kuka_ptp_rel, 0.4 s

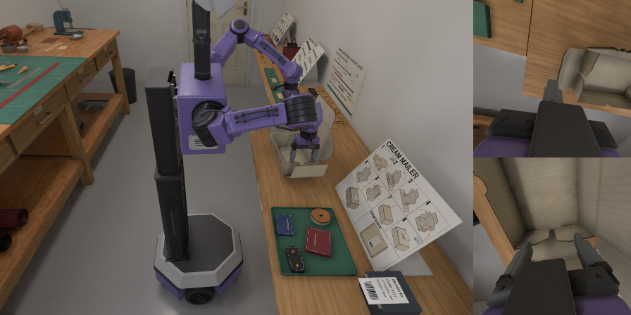R joints 117 23 50 102 -50 -70 -8, 476 -85 92, 1 0 -100, 100 3 1, 85. L joints 137 45 34 110 -43 -76 65, 478 250 159, 1 -1 -100, 3 -100 1, 0. Torso joints 739. Base. Camera 44 -1055 841, 11 79 -60, 99 -11 5

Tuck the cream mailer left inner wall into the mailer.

R: PTP_REL {A1 0.19, A2 0.01, A3 0.02, A4 0.20, A5 0.04, A6 -0.04, A7 0.16}
R: GRIP(85.2)
L: PTP_REL {A1 -6.47, A2 -0.65, A3 -1.27, A4 0.16, A5 -7.59, A6 7.64, A7 -0.10}
